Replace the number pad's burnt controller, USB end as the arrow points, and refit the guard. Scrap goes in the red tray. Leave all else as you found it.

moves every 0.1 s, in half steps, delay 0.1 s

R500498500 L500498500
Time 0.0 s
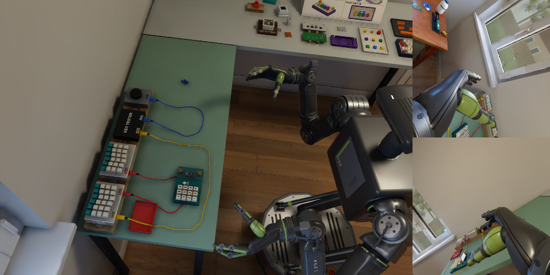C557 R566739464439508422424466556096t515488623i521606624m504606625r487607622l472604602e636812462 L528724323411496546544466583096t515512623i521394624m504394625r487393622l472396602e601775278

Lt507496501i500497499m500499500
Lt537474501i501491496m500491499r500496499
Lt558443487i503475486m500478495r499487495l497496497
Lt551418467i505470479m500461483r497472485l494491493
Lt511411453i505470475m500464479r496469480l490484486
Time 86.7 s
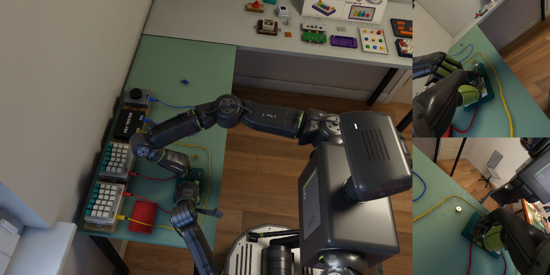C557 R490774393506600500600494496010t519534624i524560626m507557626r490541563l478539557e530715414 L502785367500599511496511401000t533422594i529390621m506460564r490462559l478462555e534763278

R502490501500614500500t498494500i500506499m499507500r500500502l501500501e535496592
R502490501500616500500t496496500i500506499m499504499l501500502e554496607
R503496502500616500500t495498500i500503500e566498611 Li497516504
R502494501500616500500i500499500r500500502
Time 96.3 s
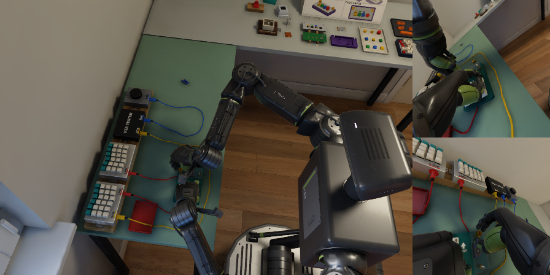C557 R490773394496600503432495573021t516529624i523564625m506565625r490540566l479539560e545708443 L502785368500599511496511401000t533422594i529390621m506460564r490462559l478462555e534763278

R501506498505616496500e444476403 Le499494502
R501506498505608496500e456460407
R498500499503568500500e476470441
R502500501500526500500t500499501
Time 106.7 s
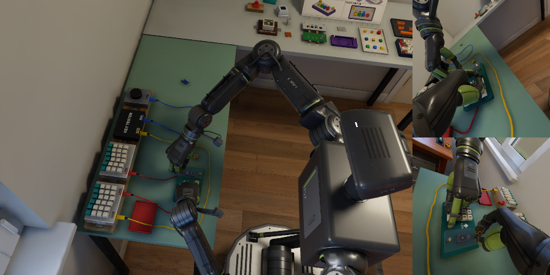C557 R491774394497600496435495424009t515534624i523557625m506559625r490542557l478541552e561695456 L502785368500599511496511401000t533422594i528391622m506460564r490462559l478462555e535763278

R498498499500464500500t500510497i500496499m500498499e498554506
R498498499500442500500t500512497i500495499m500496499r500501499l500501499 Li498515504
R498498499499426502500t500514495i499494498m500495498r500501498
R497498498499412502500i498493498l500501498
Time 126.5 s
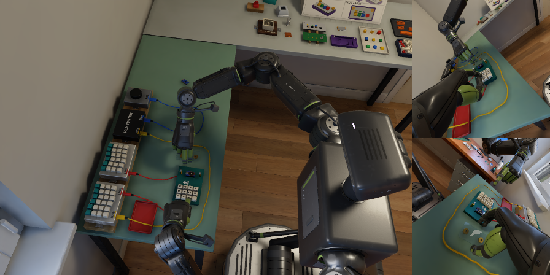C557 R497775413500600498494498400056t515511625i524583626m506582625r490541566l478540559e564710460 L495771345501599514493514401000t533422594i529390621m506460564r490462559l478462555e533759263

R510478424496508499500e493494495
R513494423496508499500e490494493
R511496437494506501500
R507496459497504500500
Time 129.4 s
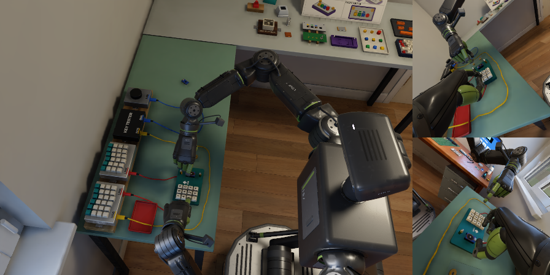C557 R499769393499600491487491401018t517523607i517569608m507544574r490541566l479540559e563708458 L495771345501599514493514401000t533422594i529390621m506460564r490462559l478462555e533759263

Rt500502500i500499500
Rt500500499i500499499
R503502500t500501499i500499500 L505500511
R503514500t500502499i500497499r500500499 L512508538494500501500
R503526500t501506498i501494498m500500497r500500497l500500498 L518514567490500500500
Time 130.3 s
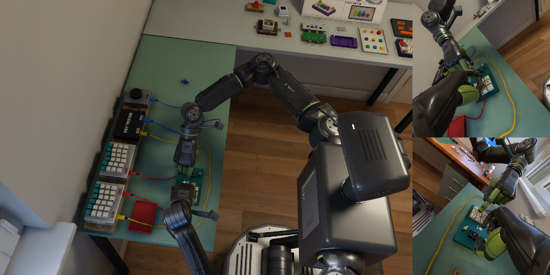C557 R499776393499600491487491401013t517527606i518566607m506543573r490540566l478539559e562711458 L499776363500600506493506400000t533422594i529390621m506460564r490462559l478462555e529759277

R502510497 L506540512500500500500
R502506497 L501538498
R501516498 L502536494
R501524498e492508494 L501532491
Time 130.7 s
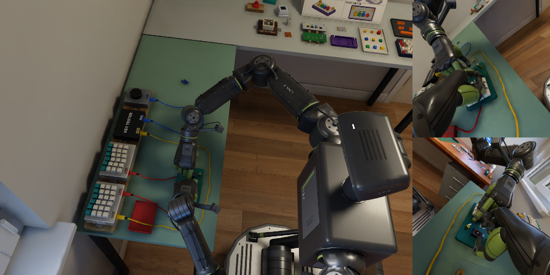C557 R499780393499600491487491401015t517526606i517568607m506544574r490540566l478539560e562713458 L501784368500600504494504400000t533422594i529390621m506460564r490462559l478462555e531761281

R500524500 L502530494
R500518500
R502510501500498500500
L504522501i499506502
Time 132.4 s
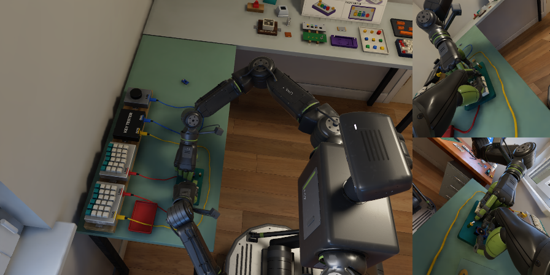C557 R499783393499600491487491401007t517531607i518563607m506544574r490540566l478539560e561714457 L500785367501599510494510401000t533422594i529388620m506460564r490462559l478462555e533763279

Rt500501500i500495500 Li498513505
Rt500503500i500501500 Li498514504
Rt501502498i501497498
Rt502513493i503486492m500500498r500500498l501501498
Rt503522486i505477485m500500497r500500497 Li497514505
Rt504527483i506474481m500500497l501501497 Li497515505
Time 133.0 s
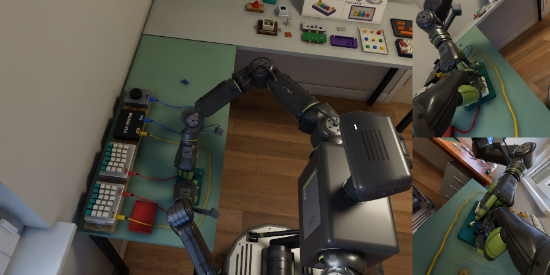C557 R499783393499600491487491401006t518532606i519562608m506544573r490541565l479539559e561714457 L500785368501599510494510401000t533422594i529389621m506460564r490462559l478462555e533763279

Rt503527482m500500497r500500497l501500497
Ri506473480m500500497r500500497
R502498501t504527481m500500497r500500497l500500498
Rm500500497r500500497l500500498
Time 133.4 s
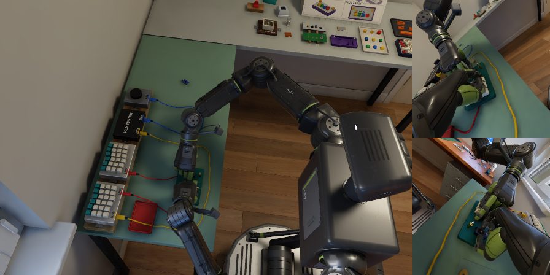C557 R499783393499600491487491401005t518533607i518562608m507544570r490540562l479539556e561714457 L501785367501599510494510401000t533422594i529389621m506460564r490462559l478462555e533763279

R500496500
R500494500m500500497r500501497l500501498 Li497516504
hold
R501492498i507472478m500500497l500501498
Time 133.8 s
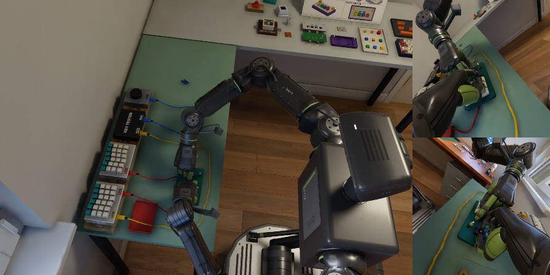C557 R499783393499600491487491401005t518533607i518562609m507544566r491541558l479540553e561714457 L501785368501599510493510401000t533422594i529389621m506460564r490462559l478462555e533763279

Rm500501498r499501498 Li498516505
hold
R502492501t503527479i506473480m500501499l500501499 Li497516505
hold
Li497517505
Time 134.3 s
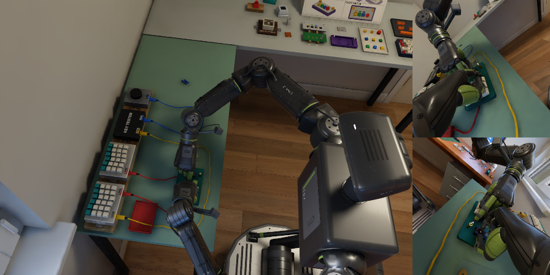C557 R499782393499600491487491401005t518533608i518561608m507545563r490542556l478542551e561714457 L500785368501599510493510401000t533422594i529389621m506460564r490462559l478462555e533763279

R503490500
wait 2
R502490501 Li497517504
Li497518504
R503490500t503528478i506471478r500501499
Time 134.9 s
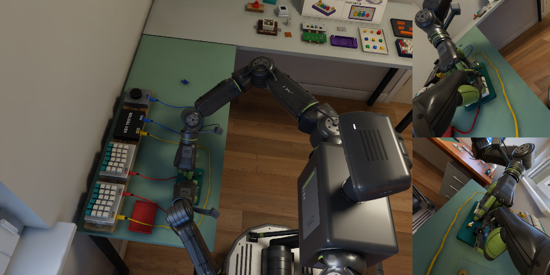C557 R499782393499600491487490401004t518534607i518561609m507545563r490542556l478542551e561714457 L501785368501599510493510401000t533422594i529390621m506460564r490462559l478462555e533763279

hold
R498498499
R498498499r500501500
hold
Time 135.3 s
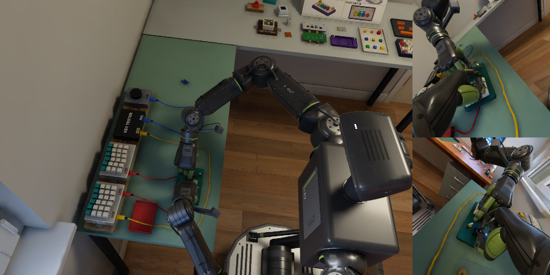C557 R499781393499600491487491401004t518535607i518562610m507545563r490543556l478542551e561713457 L501785368501599510494510401000t533422594i529390621m506460564r490462559l478462555e533763279

hold
R500496500t504527480i507470476 Li497518505
hold
hold
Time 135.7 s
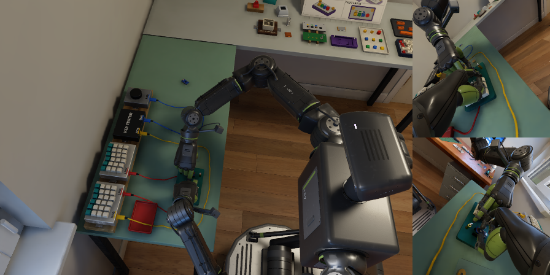C557 R499781393499600491487491401004t517535607i518562610m507545563r490543556l478542551e561713457 L501785368501599510494510401000t533422594i529390621m506460564r490462559l478462555e533763279

hold
R501486498t504525481i507471477
R501474498t503521485i506474481m500500499
R501480498t503517489i505478485r500500499l500500499
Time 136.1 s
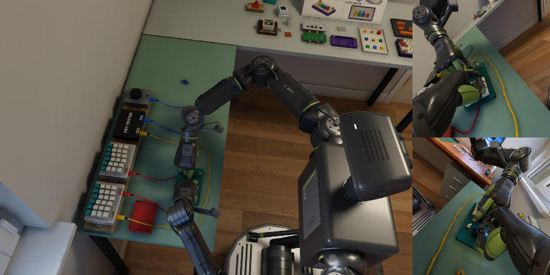C557 R499778393499600491487491401004t517535606i518562610m507545563r490543556l478542551e562712458 L501785368501599510494510401000t533422594i529390621m506460564r490462559l478462555e533763279

Rt502514492i504481488
Rt501512493i503483490
Rt501512494i503485491
R500498500t501511494i502486491l500500501 Li498518505
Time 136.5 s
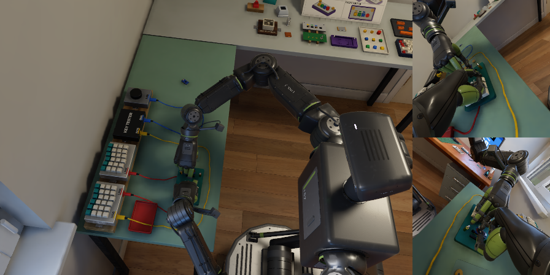C557 R500777393499600491487491401004t518534607i521560610m507545562r490543555l478542550e562712458 L501785368501599510494510401000t533422594i529390621m506460564r490462559l478462555e533763279

Rt501510495i500487492r500500501
Ri501488492
R497498500t501509495
Rt501509496i500489493l501500500
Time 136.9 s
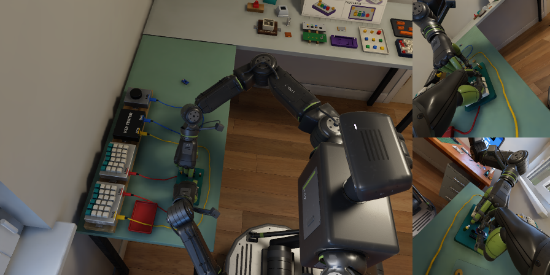C557 R499777393499600491487491401005t518533607i518560610m507545562r490543556l478542551e562712458 L501785368501599510494510401000t533422594i529390621m506460564r490462559l478462555e533763279

R501500498
hold
hold
Ri502490494 L502482494
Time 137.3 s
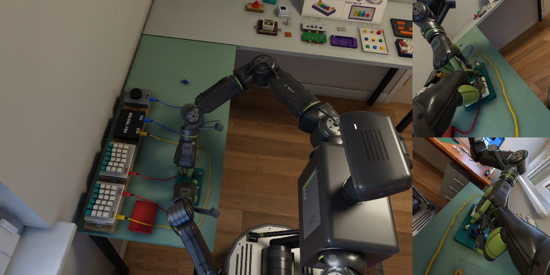C557 R499777393499600491487491401005t518532607i518560609m507545562r490543556l478542551e562712458 L501785368501599510494510401000t533422594i529390621m506460564r490462559l478462555e533763279

L502446497489500502500
L503444500i498515503
L503466492i499504501
L498482472500500500500i502487497
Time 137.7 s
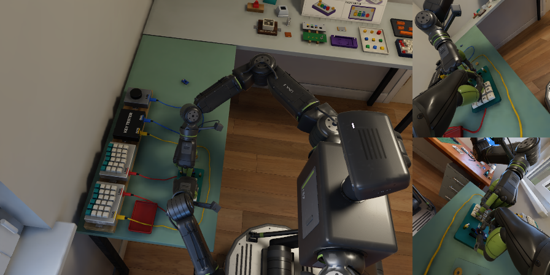C557 R499777393499600491487491401005t518532607i518560609m507545562r490543556l478542551e562712458 L501777368501600506494506400000t533422594i526409626m506460564r490462559l478462555e530759280

R501492496 L491484447504500501500i502482496
R493472490500500503500e493484495 L488482427507500500500i502485496e504504473
R482452480499498504500e485478490 L486478416510500500500i501493497e514504436
R460462459499494512500e463490473 L491478410510498500500
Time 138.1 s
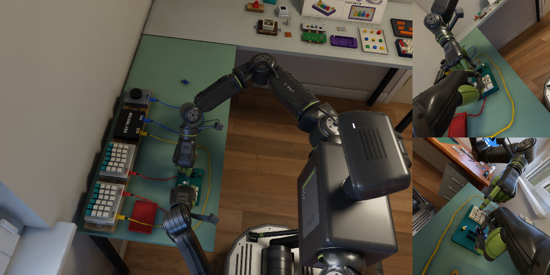C557 R498773392498600491488490401005t518532607i518560609m507545562r490543556l478542551e561710458 L498774356501600510494510401000t533422594i528392622m506460564r490462559l478462555e531760274

R439486437502490518500e441504455 L499476408507494500500
R427500426500488520500e433508442 L511476412504490498500e515496459
R426500425500488520500 L518476420501486498500e528502434
R429500427500488520500 L523482437500486500500
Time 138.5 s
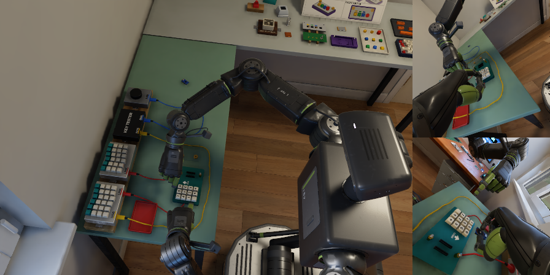C557 R482771377485598490498490401005t518532607i518560609m507545562r490543556l478542551e547710446 L499768335500599514501514401000t533422594i529390621m506460564r490462559l478462555e538760254

R429496427501488523500 L520484455500490500500
R428500429502488521500 L512490477
R427502430500488520500e452516416
R433504435500490520500 Le498500503
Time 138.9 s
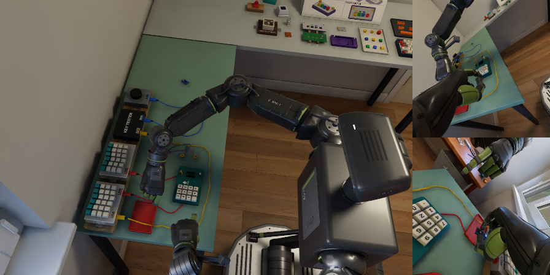C557 R467770363474596489508491401005t518532607i518560609m507545562r490543556l478542551e538713434 L502766329499599515505515401000t533422594i529390621m506460564r490462559l478462555e541759248

R444508445499492519500
R467524467499494512500
R488528486
R501522498
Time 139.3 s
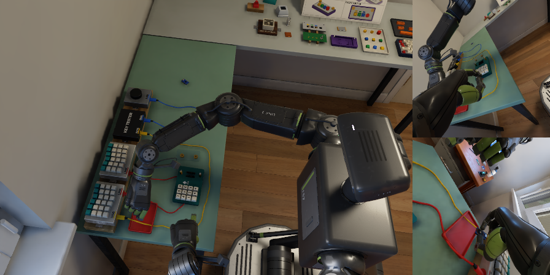C557 R456774353465593487514491401005t518532607i518560609m507545562r490543556l478542551e531718419 L501766329499599515505515401000t533422594i529390621m506460564r490462559l478462555e541759248

hold
R502498501
R502498501
R504500501
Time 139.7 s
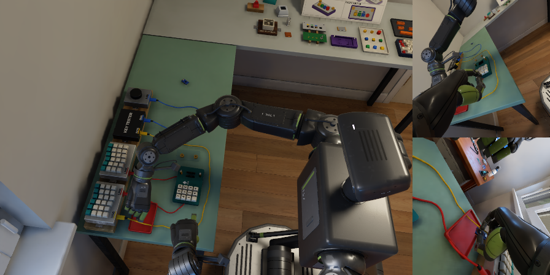C557 R456776352465593487514491401005t518532607i518560609m507545562r490543556l478542551e531720418 L502766329499599514505514401000t533422594i529390621m506460564r490462559l478462555e541759248

R512514497
R520530492
R517536493e501514498
R508530499t501507497i502492496
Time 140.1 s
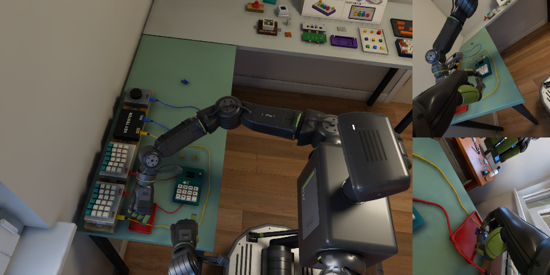C557 R458781351465593487514491401005t518532607i518560609m507545562r490543556l478542551e532722419 L501766329499599514505514401000t533422594i529390621m506460564r490462559l478462555e541759248

R503516500t500502499i500497499
Rt500499500i500501500
Rt500497500i499504500
Rt499494501i499506500
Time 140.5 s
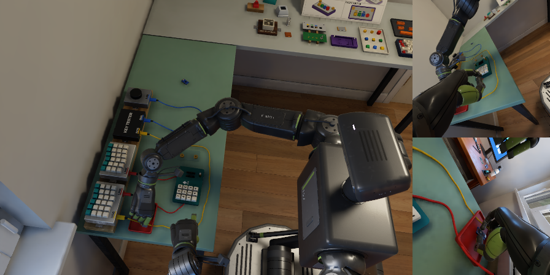C557 R458784351464593487514491401006t518531607i518560609m507545562r490543556l478542551e532724418 L502766329499599514505514401000t533422594i529390621m506460564r490462559l478462555e540759248

Rt499495500i499507499m500499505r500498503l500498504
Rt500498499i500504499m500499508r500498506l500499503
Rm500499509r500499504l501498506
R502494501m500500506r500500502l500500503
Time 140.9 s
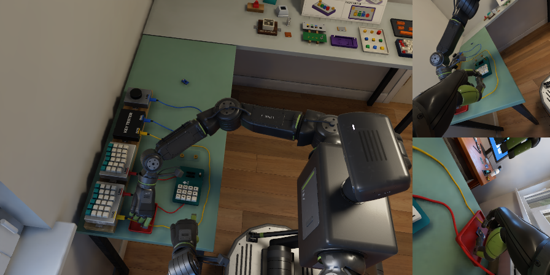C557 R459784351465593487514491401014t517527607i517567608m507544568r490541560l478540554e532724418 L501766329499599514505514401000t533422594i529390621m506460564r490462559l478462555e540759248

R502476501m500500504r500500502l500500503
R502456501m500500503l500500502
R502450501r500500502
R503456502r500500502
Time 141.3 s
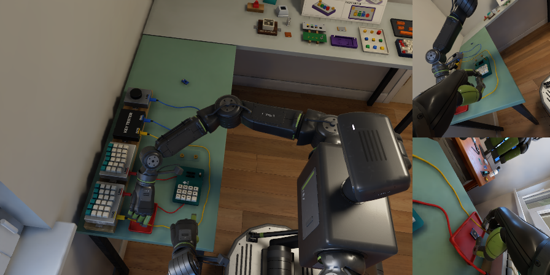C557 R458778351464592487514491401014t518527606i517567608m507543574r490541563l478540558e532721419 L501766329499599514505514401000t533422594i529390621m506460564r490462559l478462555e540759248

R504474501r500500502l501500501
Rr500500502
hold
Rr500499501l500499501
Rr500499501
hold
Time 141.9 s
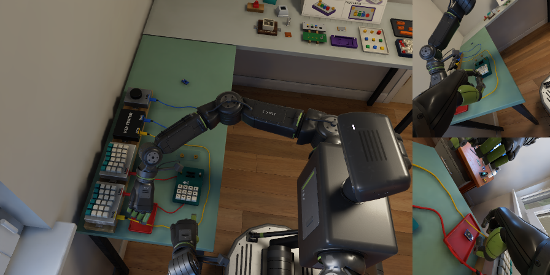C557 R459774351464593487514491401014t518527606i518567608m507543574r490540566l479539560e532718420 L501766329499599514505514401000t533422594i529390621m506460564r490462559l478462555e541759248

hold
R504498501
hold
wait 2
B502496500
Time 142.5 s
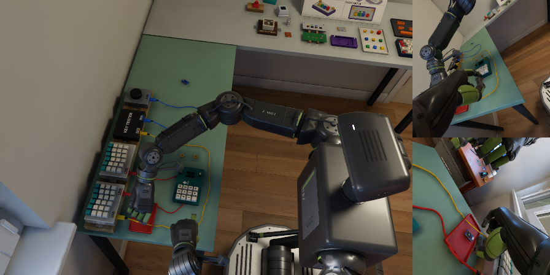C557 R459774351464593487514491401014t518527606i518567608m507543574r490540566l479539560e532718420 L501766329499599514505514401000t533422594i529390621m506460564r490462559l478462555e541759248

B508486500
B516472500
B522461500
R497502515 B525456500
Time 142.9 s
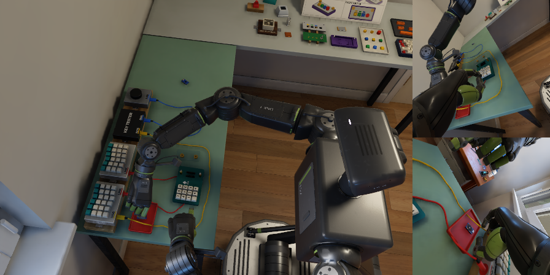C557 R455774361464593487514492401014t518527606i517567608m507543574r490540566l479539560e527719432 L497766339499599515505515401000t533422594i529390621m506460564r490462559l478462555e535759260

B525457500
B521464500
B513477500
B505491500
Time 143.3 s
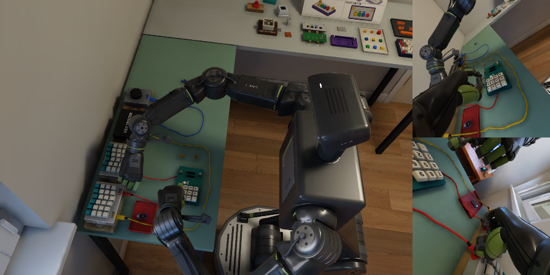C557 R447774380465593486514490401012t518529606i517567608m507543574r490540566l479539560e520718448 L489766358500599514505514401000t533422594i529390621m506460564r490462559l478462555e529759275

hold
R505496493502500501500t499498501
hold
hold
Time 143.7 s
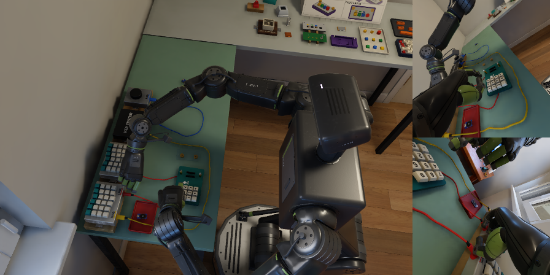C557 R448774378464592487514492401014t518527606i517567608m507543574r490540566l479539560e520718448 L490766356499599515505515401000t533422594i529390621m506460564r490462559l478462555e529759275

hold
hold
Rt500501500
hold
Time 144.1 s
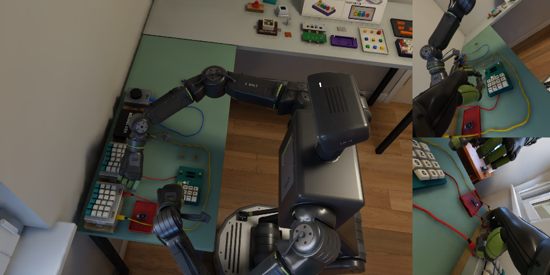C557 R447774379464593487514492401014t517527607i517567608m507543574r490540566l479539560e520718448 L490766357499599514505514401000t533422594i529390621m506460564r490462559l478462555e529759276

hold
R510490527500506497500t500498500i500501500
R519482556499512494500
R528484581499516494500
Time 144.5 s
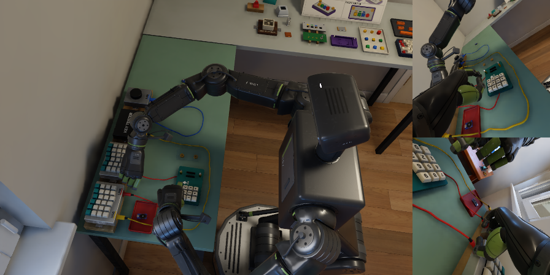C557 R448773383465593488511491401014t517527607i517568608m507544574r490540566l479539560e521718450 L490766356499599515505515401000t533422594i529390621m506460564r490462559l478462555e529759276

R533492595497518493500e540488575
R534498600497520490500e546486573
R535498599497520490500e550488568
R532496597499520492500
